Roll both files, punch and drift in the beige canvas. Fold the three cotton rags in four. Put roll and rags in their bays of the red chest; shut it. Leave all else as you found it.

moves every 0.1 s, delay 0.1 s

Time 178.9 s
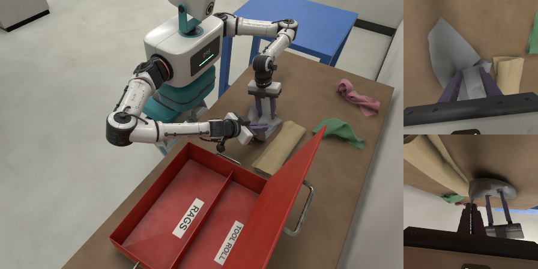C550 R563704432577546545449500586003e441653384 L573724467523597488584474453049e595661540

L500501500500500500483
L499502500
L499501500500500500494
L498501501
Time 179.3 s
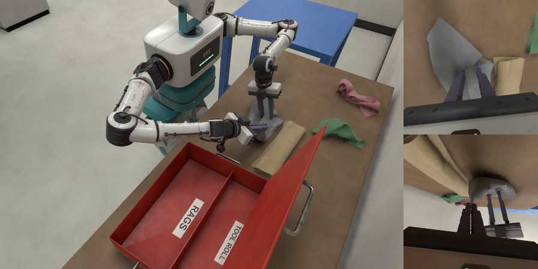C550 R563704432577546545449500586003e441653384 L573725467523597488584474453032e595661540

L498501501500500500496
L498501501
L497501501500500500494
L497500502
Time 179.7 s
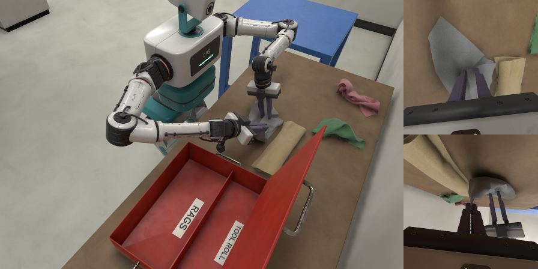C550 R563704432577546545449500586003e441653384 L572725467523597488584474453022e595661540

L498500502
L498500501
L498500501
hold
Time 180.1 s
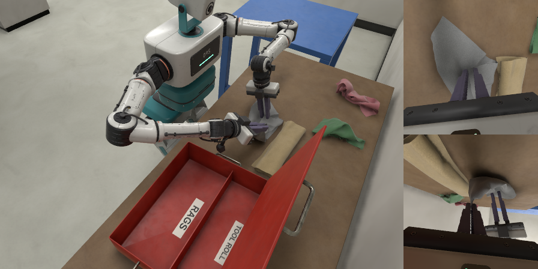C550 R563704432577546545449500586003e441653384 L571725468523597488584474453016e595662540

hold
hold
L500496500500500500504
L500493500500500501509
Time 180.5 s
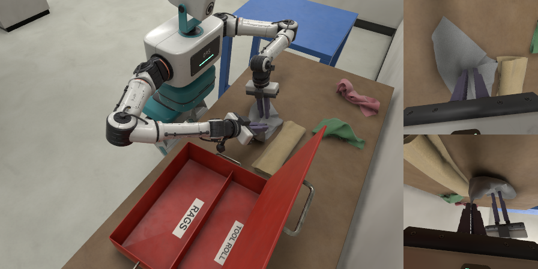C550 R563704432577546545449500586003e441653384 L571725468523597488584474453016e595662540

L501494499502500504500
L504497498505500508513
L507498496505500510500
L508499495505500510505
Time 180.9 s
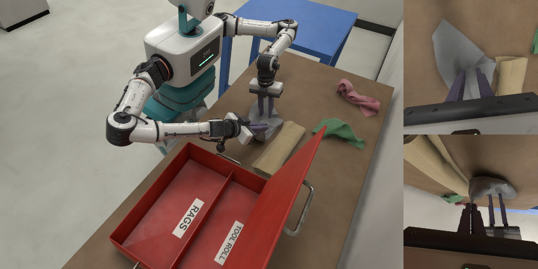C550 R563704432577546545449500586003e441653384 L572723467515599492586483452029e595661540

L507499496506500510500
L506499496505500509500
L504500498503500505500
hold
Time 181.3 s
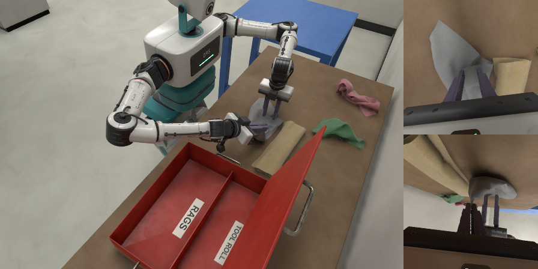C550 R563704432577546545449500586003e441652384 L575722465501600500587500451034e594662538

hold
L500503500
L500506500
L500509500
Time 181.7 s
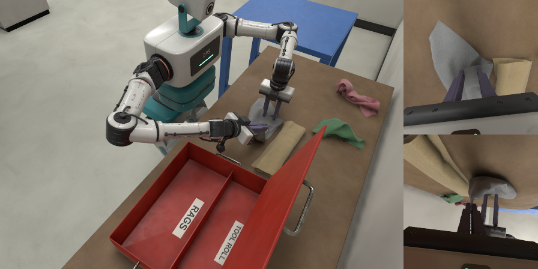C550 R563704432577546545449500586003e441653384 L575723465500600500587500451034e594663537

L501509499
L501507500
L500505500
hold
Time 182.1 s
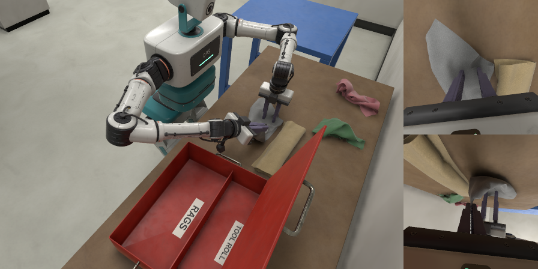C550 R563704432577546545449500586003e441653384 L575727465500600500587500451034e594665537

hold
L500502500500500500494
hold
hold
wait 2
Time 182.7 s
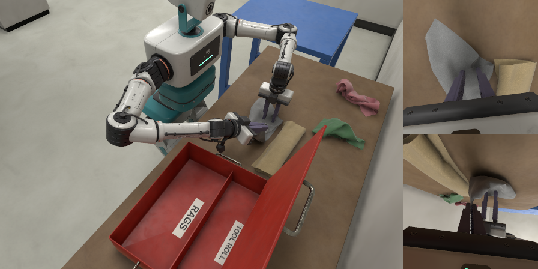C550 R563703432577546545449500586003e441653384 L575727465501600500587500451031e594665537

hold
L500501500500500500495
hold
L500502500500500500495
hold
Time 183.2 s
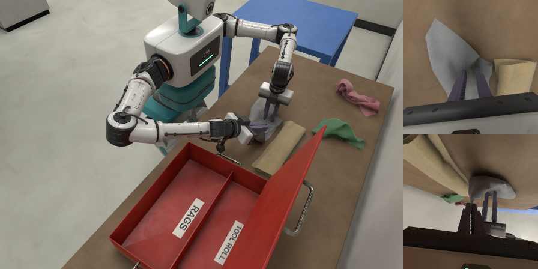C550 R563704432577546545449500586003e441653384 L575727465501600500587500451024e594665537

L500502501500500500494
hold
hold
L499502500501500501496
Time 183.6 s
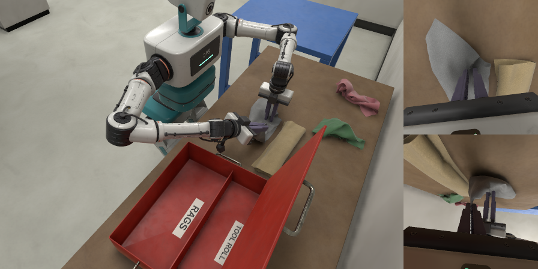C550 R563704432577546545449500586003e441653384 L575727465501600500587499451013e594665538

hold
L500501501500500500497
hold
L500502500500500500505
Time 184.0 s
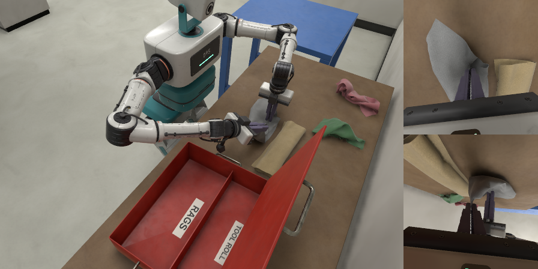C550 R563704432577546545449500586003e441653384 L575727465501600500587500451004e594665537

hold
L499501500500500500495
hold
hold
hold
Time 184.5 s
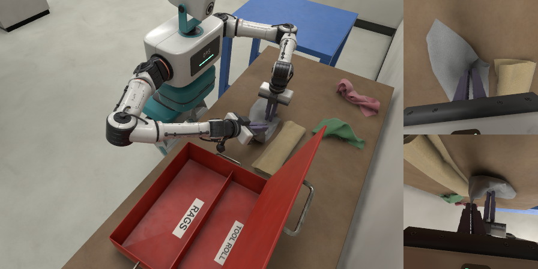C550 R563704432577546545449500586003e441653384 L575727465501600500587499451004e594665538

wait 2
L500500500
hold
L500497500
L500493500
L500489500
L500487500
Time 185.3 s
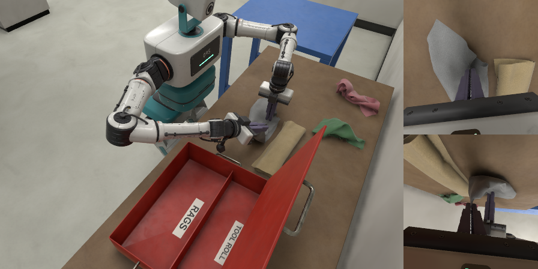C550 R563704432577546545449500586003e441653384 L575725465501600500587499451004e594664537

L500488500
L501489500
L500492500
hold
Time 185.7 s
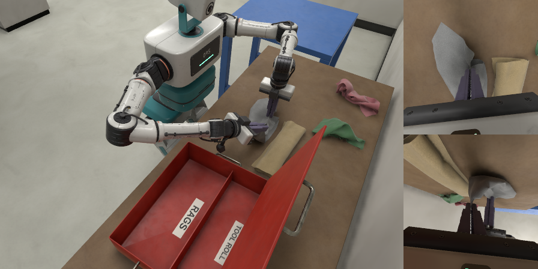C550 R563704432577546545449500586003e441653384 L575720465501600500587499451004e594662537

L500500500
hold
hold
R497497501499498501500 L500495502500501500500e500495501
R494494502498497502500 L499488504e500492502
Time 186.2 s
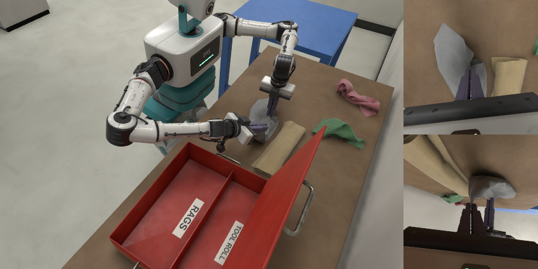C550 R562704432576546545449500586003e441653384 L575719465501600500587499451004e594661537

R492492502498497503500 L498484506500501500500e500490503
R490492503498497504500 L497482507501502500500
R489491503498497504500 L498481508
R489490502497496504500 L497480508500501500500
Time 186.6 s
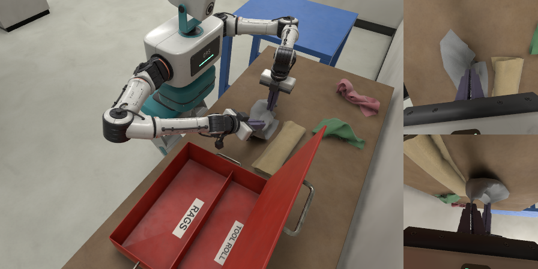C550 R559700433572551547445500584003e439650385 L574712468501600500586500449004e594657539

R490490502497496504500 L497480508500502500500
R490490503498497503500 L498481508e499484506
R490491503498497503500 L498482507500501501500e498479508
R490492502497497504500 L498483507500501500500
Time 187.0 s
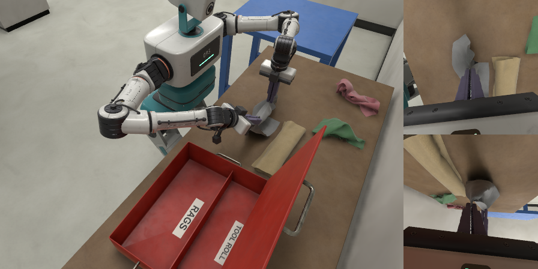C550 R554695435567556548441500581003e436646386 L573703471501600500585499447004e594652541

R492494501497497504500 L499487506501502500500
R494496500498497503500 L499490504501502500500
R496498500499498502500 L499494502
hold
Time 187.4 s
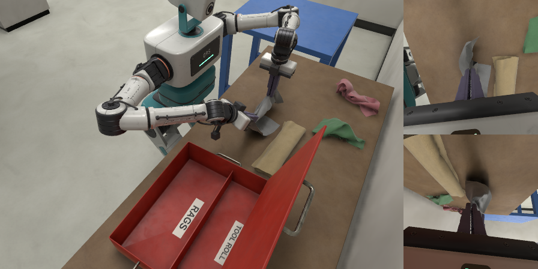C550 R551693435562561549438500578003e436644387 L573697473500600500584500445004e593648543

hold
L501500501
hold
hold
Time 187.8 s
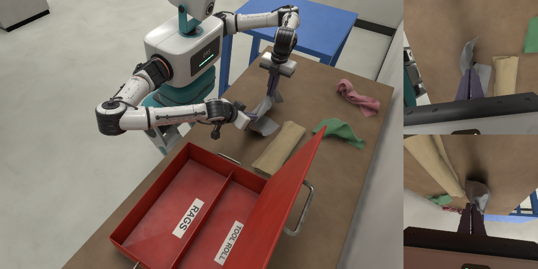C550 R551693435562561549438500578003e436644387 L573697474500600500584500445004e593647543

R500500499
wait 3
R499501500495495498500 L497502502500501500500
R498501500491490495500 L494504505500502500500
R497502501490488494500 L492505507500502500500
R496502501490488495500 L491505507500502500500
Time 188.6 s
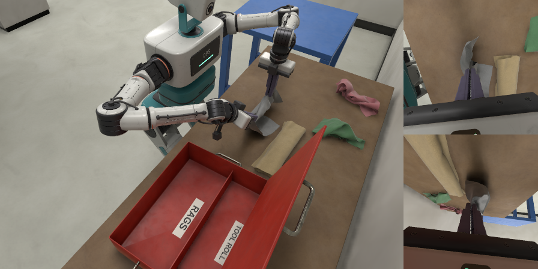C550 R550693436560562550432507573003e436645387 L571698474500600500583500444004e594648544

R496502500490488494500 L490506508500503500500
R496503500489487494500 L490507508501503500500
R496502500489488494500 L489507509501502500500
R496502499489488494500 L489507509501502500500
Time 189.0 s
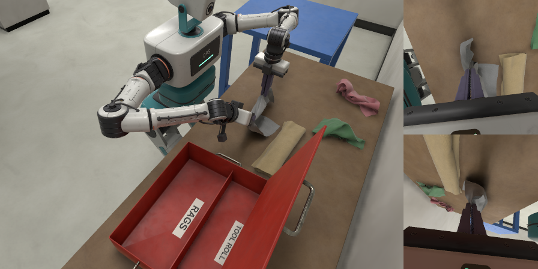C550 R548694436556565552421523557003e437646386 L567700477501600499581499441004e594649545

R496502499490488494500 L489507509501503500500
R496503499490488494500 L489508510501503500500
R496503498489489494500e501496501 L490508510501503500500e501501505
R496502498489489494500 L490508510e500500502
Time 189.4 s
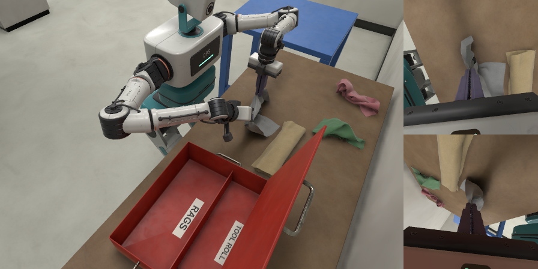C550 R547695437552567552415537537003e438647386 L562703480501600499579499439004e595650547

R496501497489489494500 L490509510502502500500e500500501
R496502496488489494500 L490510510502503500500e500503499
R496502496488489494500 L489510511
R497502495488489493500 L489512512503503500500
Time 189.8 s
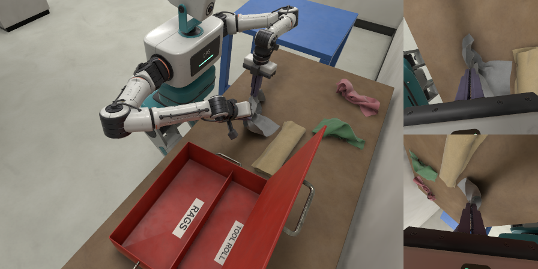C550 R544697438549570552414549515003e439646386 L557706482500600498578498437004e595651548

R497502494488489493500 L489513512
R497501493488489493500 L488514512504503500500
R497500493489489493500 L488514513
R496500493490488494500 L488514513504503499500
